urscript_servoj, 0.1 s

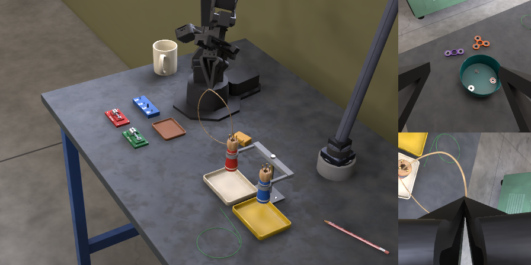R joints 57 -18 103 -15 58 133, 309 -173 303, 51 39 -77, 78 17 61, 0. L joints -50 -34 124 51 88 88, 304 516 285, 63 -46 -63, -63 -77 -7, 66. Camera 1191 846 1123, -52 -62 -58, -77 63 2
servoj([0.9898, -0.3169, 1.7961, -0.2608, 1.0095, 2.3182]) # right
rq_move(255) # right
servoj([-0.8787, -0.5963, 2.1558, 0.8908, 1.5274, 1.5313]) # left
rq_move(0) # left

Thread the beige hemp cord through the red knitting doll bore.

servoj([0.9878, -0.3169, 1.7908, -0.2581, 1.0160, 2.3126]) # right
